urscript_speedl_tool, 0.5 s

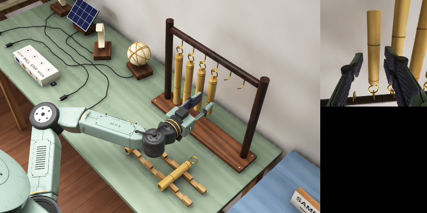R 150 936 887, 67 5 74, -74 -1 67, 40. Camera 1141, 0 73 68, 100 0 0

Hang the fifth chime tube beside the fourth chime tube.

speedl(in_tool([0.055, -0.014, -0.174, 0.04, 0.69, 0.04]), a=5)
rq_move(159)
